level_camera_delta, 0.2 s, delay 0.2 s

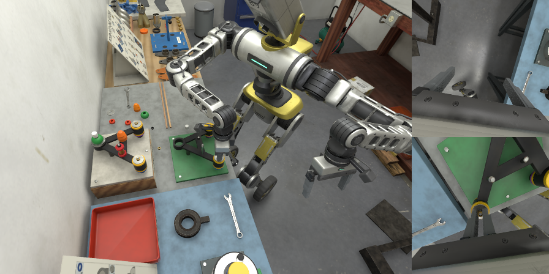R 76 736 511, 0 100 0, 1 0 100, 11. L 374 628 318, 6 97 -25, -97 0 -23, 110. Base. Camera 836, 3 78 63, 100 -3 0

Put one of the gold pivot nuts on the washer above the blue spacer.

R500500500500575500515 L500500500 B500500500
